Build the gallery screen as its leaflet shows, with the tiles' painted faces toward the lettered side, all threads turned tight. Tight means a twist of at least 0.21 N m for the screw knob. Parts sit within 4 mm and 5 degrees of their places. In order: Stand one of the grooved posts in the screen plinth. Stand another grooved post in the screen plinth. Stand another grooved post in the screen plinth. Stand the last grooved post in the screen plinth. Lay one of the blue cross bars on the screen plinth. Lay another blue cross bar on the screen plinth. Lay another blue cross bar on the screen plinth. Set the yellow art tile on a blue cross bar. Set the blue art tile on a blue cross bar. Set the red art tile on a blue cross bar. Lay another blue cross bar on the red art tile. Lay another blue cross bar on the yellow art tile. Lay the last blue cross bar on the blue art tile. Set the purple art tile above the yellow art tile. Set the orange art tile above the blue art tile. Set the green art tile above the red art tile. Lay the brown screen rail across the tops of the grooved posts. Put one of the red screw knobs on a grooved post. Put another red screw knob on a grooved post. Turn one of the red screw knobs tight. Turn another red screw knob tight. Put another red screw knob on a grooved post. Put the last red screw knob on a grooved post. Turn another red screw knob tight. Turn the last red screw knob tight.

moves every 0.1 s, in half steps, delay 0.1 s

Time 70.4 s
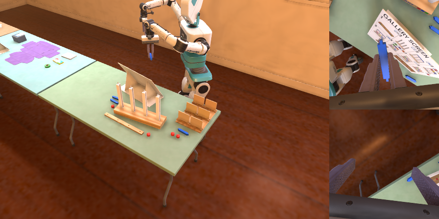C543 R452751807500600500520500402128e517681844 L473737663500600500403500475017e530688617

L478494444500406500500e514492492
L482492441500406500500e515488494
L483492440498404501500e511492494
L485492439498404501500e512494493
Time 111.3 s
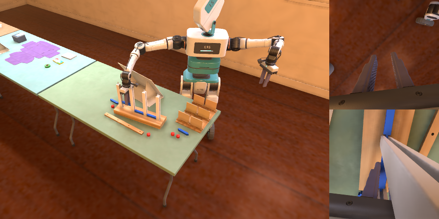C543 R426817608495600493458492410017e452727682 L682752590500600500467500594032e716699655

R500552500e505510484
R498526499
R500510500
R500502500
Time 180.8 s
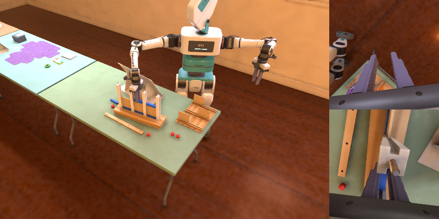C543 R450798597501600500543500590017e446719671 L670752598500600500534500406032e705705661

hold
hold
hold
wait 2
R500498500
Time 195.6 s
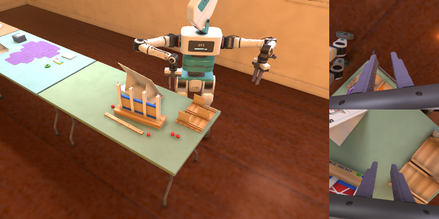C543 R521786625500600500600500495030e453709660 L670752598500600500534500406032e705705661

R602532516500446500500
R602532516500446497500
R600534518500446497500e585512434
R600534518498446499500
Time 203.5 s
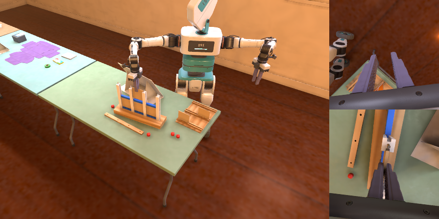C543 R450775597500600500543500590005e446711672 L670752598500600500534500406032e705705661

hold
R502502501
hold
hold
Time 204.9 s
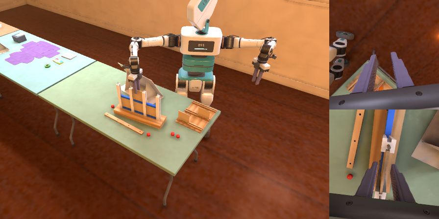C543 R450773597500600500543500590030e446710672 L670752598500600500534500406032e705705661

R502428501
R507418501
R517420498500502500500
R537448498
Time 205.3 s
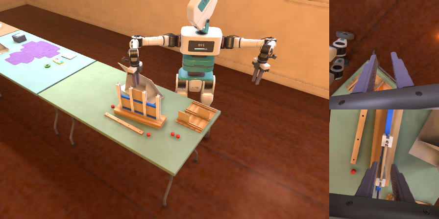C543 R451758597500600500543500590030e447707671 L670752598500600500534500406032e705705661

R558480497502502501500e510482487
R579512496502504501500
R595532496
R602542496501502498500
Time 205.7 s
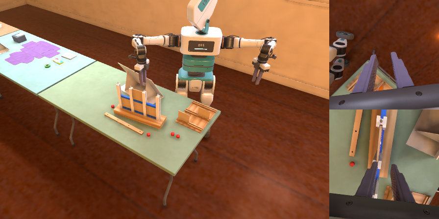C543 R468756596499600500545500589030e450704667 L670752598500600500534500406032e705705661

R602544496500504497500
R602542496e518498471
R601542495500502500500
R601542495500504500500
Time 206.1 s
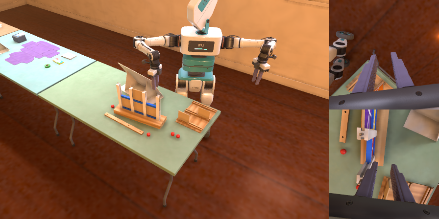C543 R488765596499600500547500588030e452705663 L670752598500600500534500406032e705705661

R601542495
R601542495500502497500
R601542495500504497500e544504451
R601542495
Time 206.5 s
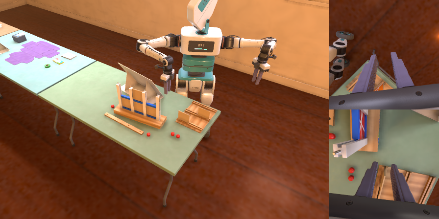C543 R510774595500600500549500587030e460706652 L670752598500600500534500406032e705705661

R601542495498502499500
R599542497500504500500
R599542497
R601542495498502499500e567512456
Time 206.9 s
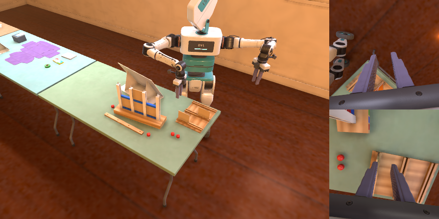C543 R535785594499600501552500586030e476710638 L670752598500600500534500406032e705705661

R602542496498502499500e572512460
R601542495498504499500e578520462
R601542495e583526466
R601542495498502499500e589526471
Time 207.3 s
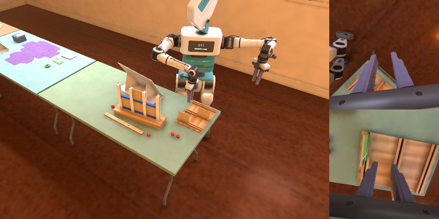C543 R555793593499600500553500584030e489712631 L670752598500600500534500406032e705705661

R599540497498502499500e589528478
R589538496500504500500e585526485
R576532496
R552522498
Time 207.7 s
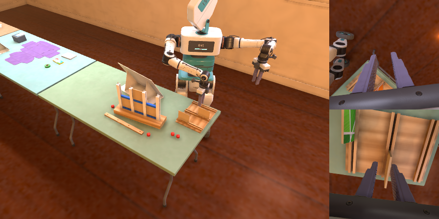C543 R576802592499600501555500583030e509718626 L670752598500600500534500406032e705705661

R532512498
R514506498
R503502500498500499500
hold
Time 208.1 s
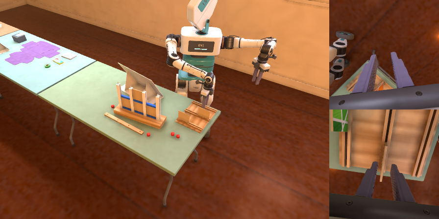C543 R582805592499600500555500583030e518721625 L670752598500600500534500406032e705705661

hold
R500514500
R500532500
R500546500
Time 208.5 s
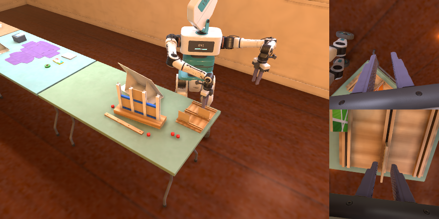C543 R582807592499600500556500583030e517722625 L670752598500600500534500406032e705705661

R500552500
R500546500
R499532502
R500516500
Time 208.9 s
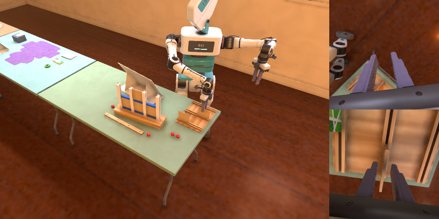C543 R582817592499600500556500583030e519729626 L670752598500600500534500406032e705705661

hold
hold
R500498500
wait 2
R500500500501502498470
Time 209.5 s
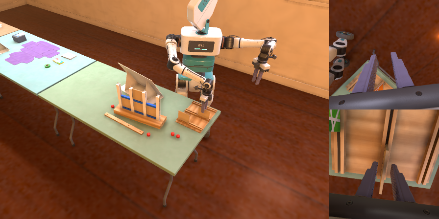C543 R582818592500600500555500583030e519729626 L670752598500600500534500406032e705705661

Re497492500
R500500500500500500500
hold
hold
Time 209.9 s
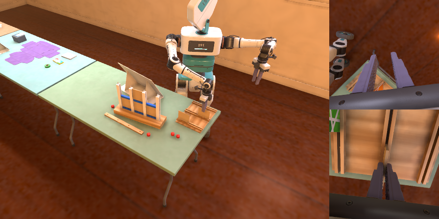C543 R582818592500600500556500583005e519728626 L670752598500600500534500406032e705705661

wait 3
R500492500
R497480500
R489464501
R475452503
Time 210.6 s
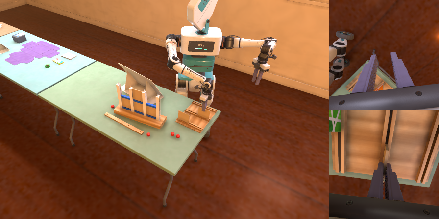C543 R582815592500600500556500583005e517726626 L670752598500600500534500406032e705705661

R453444504500498500500
R433444508
R419448510e416462513
R410450511502498501500e414464519
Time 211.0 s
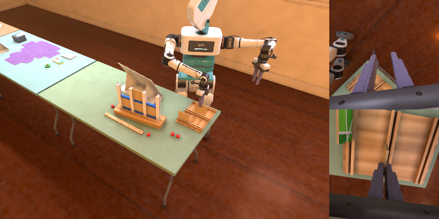C543 R572804593500600500555500583005e506720626 L670752598500600500534500406032e705705661

R407452511e413468526
R409452510502498501500e417470531
R407452511502498501500e420472537
R407452511502498501500e425474540
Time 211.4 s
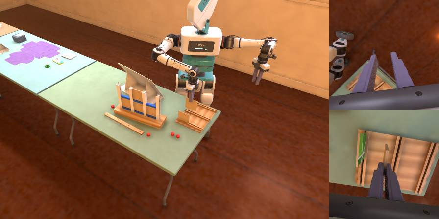C543 R552794595500600500554500584005e487713632 L670752598500600500534500406032e705705661

R407452511502498501500e430478544
R409452510502496501500e435478548
R407452511
R406452510
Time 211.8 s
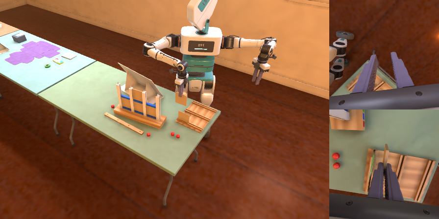C543 R529781598500600500552500586005e467707645 L670752598500600500534500406032e705705661

R409452510500498500500
R409452510
R407452511502498501500e459488552
R407452511502498501500e464486553
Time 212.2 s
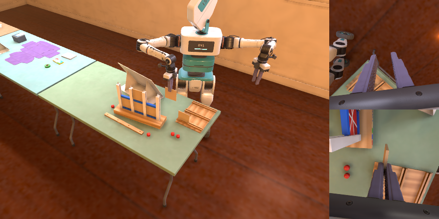C543 R511772600501600500551500586005e458706654 L670752598500600500534500406032e705705661

R407454511500498503500
R406454510500498503500
R409452510
R409452510500498500500
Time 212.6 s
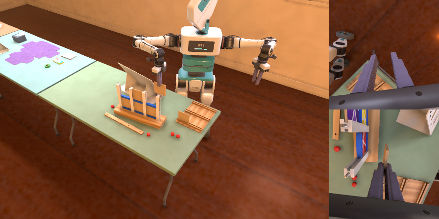C543 R490761602500600500549500587005e451704666 L670752598500600500534500406032e705705661

R407452511
R407452511500498503500
R409452510500496503500e493488522
R409452510
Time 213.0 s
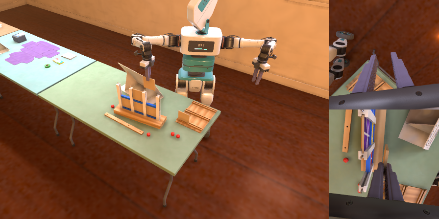C543 R470751605500600500548500588005e447704673 L670752598500600500534500406032e705705661

R406452510
R406452510500498503500
R409452510
R410452508500498503500e511472496
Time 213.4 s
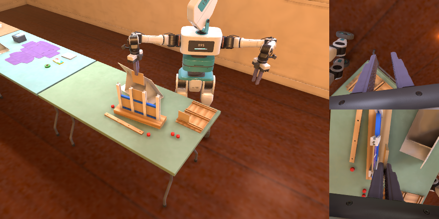C543 R449740607500600500546500589005e446702676 L670752598500600500534500406032e705705661

R413460508e513464493
R420472508500498503500e515468491
R437502506
R458532502499498502500
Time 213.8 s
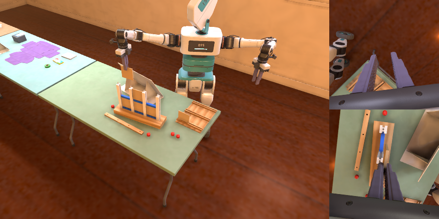C543 R430731609501600501545499589005e449696674 L670752598500600500534500406032e705705661

R477558500499496502500
R492568501
R500554500
R501534498
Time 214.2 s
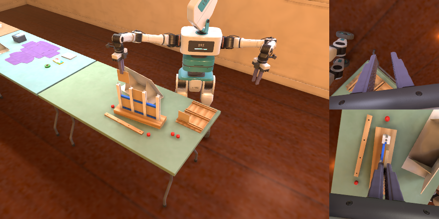C543 R424742610500600500543500590005e446700677 L670752598500600500534500406032e705705661

R501514498
R500504500
hold
hold
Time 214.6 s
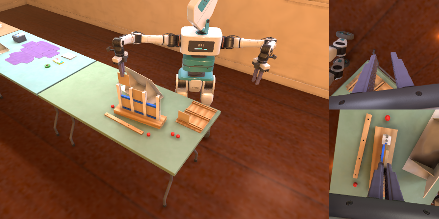C543 R424747610500600500543500590005e445703678 L670752598500600500534500406032e705705661

R500506500
R498516499501500498500
R498532499
R500548500
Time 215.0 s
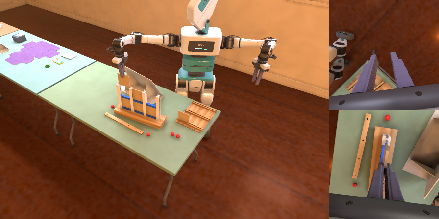C543 R424749610500600501543499590005e445703678 L670752598500600500534500406032e705705661

R500568500
R500584500
R500586500
R500574500e495512509
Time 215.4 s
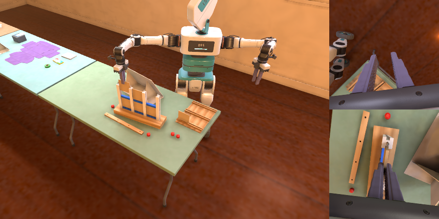C543 R424768610500600501543499590005e443710681 L670752598500600500534500406032e705705661

R500548500e498504506
R500524500e498508503
Re499504502
R500504500
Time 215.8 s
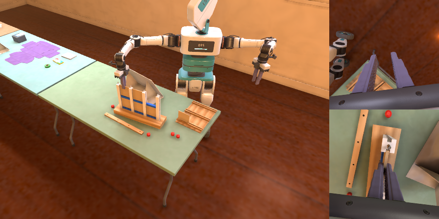C543 R424775610500600501543499590005e443711682 L670752598500600500534500406032e705705661

hold
hold
R499500502500498500525
hold
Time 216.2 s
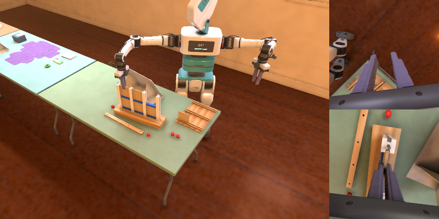C543 R424775610500600501543499591005e443711682 L670752598500600500534500406032e705705661

hold
hold
hold
hold
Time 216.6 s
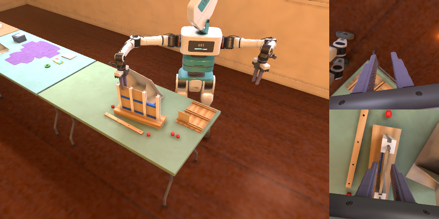C543 R424775610500600501542499591030e443711682 L670752598500600500534500406032e705705661

R500498500
R500488500
R501472498
R501450498
R501430498
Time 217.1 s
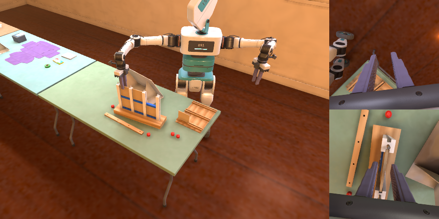C543 R424772610500600500542499591030e443711682 L670752598500600500534500406032e705705661

R507416498500502500500
R515416497
R536440493502502501500
R560468486502502501500
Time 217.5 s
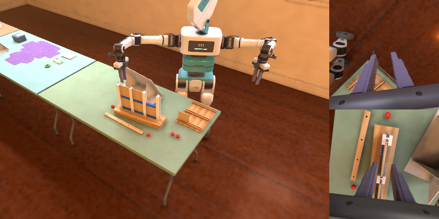C543 R425755609500600500543500590030e444706679 L670752598500600500534500406032e705705661

R580494479500504500500e505488494
R595514476
R601522475501502498500
R602524473501502498500
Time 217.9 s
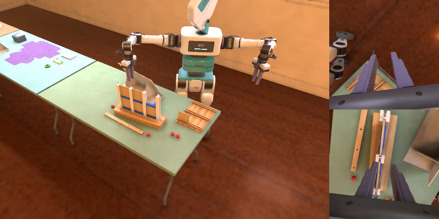C543 R445753604499600500545500589030e446704676 L670752598500600500534500406032e705705661

R602524473498504499500
R604522475e515492468
R604522475501502498500e522488459
R602522473501504498500e526492454
